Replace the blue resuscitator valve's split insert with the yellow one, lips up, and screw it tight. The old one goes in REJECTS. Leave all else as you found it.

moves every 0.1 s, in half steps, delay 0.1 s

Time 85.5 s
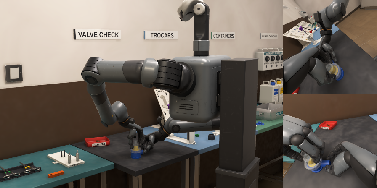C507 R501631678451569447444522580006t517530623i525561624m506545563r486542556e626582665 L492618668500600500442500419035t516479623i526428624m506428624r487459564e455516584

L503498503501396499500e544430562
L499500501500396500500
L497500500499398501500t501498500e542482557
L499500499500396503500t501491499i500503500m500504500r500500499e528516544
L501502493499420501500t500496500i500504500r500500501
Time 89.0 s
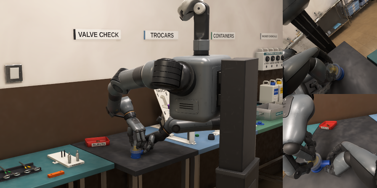C507 R501631679451569447444522580006t517530623i525561624m506545563r486542556e626582665 L492619669500600500434500575029t517476623i526429625m506431624r486457556e481531614

L504502498500430500500t500512500i501489500m500487500r500501505
L500500497501398499500t500515500i501487500m500485500r500503506
L498500496501388499500t500510500i501492500m500490500r500502506e420470419
L500500497501388499500r500501505
L501498499501386499500r500500504
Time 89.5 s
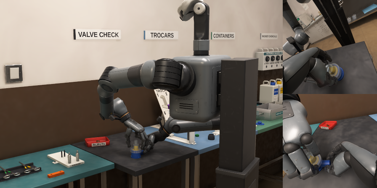C507 R501631679451569447444522580006t517530623i525561625m506545563r486542556e626582665 L492619668499600500402499518057t517490623i527416625m506417624r487460562e467528602

L501498501501386499500
L500498500501386499500
L500498500501388499500
L501498501503386500500
L503498503503386500500
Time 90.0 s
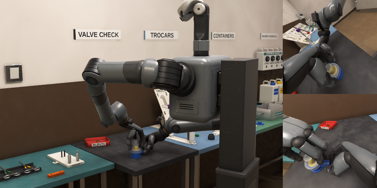C507 R501631678451569447444522580006t517530623i525561625m506545563r486542556e626582665 L492619668500600499438500422059t517491623i527416625m506416624r487460566e456518585

L502498504501388499500e535434551
L500500503500388500500
L497502497499388501500
L498506493500412503500
L501512493500458503500e508524518
